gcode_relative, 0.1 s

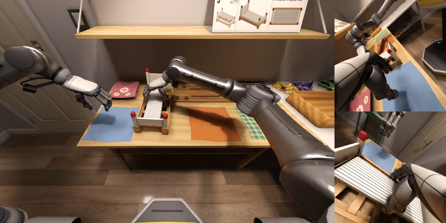R 640 69 860, 1 3 -100, 9 100 3, 81, tips 11 5 134, 29 102 136, 10 103 135, -12 118 128. L 502 313 932, 5 0 -100, -6 100 -1, 59, tips 12 -13 134, 25 -88 135, 6 -89 135, -11 -90 131. Base. Head 0 45. Camera 137 2 1277, 70 0 -71, 0 -100 0

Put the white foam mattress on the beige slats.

T1 G91 G1 X0.0 Y1.0 Z-2.0 A0.0 B0.0 C0.0 S66.7
T1 M100 (ring) 0.0 -1.3 0.0
